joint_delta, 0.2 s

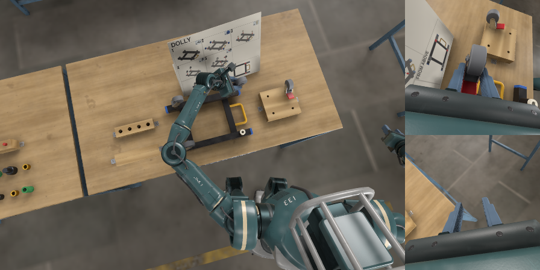R joints 84 100 -73 138 -119 75 62, 393 -421 1060, 64 -25 -73, -36 -93 0, 38. L joints 92 48 -94 73 -51 59 -56, 601 199 1016, 24 -67 -70, -94 -34 1, 30. Torso joints 389. Base. Camera 196 344 1990, 17 0 -98, 2 -100 0

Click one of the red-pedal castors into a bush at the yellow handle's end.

R500500500500500500500500 L486493517450524559426470 B500500500
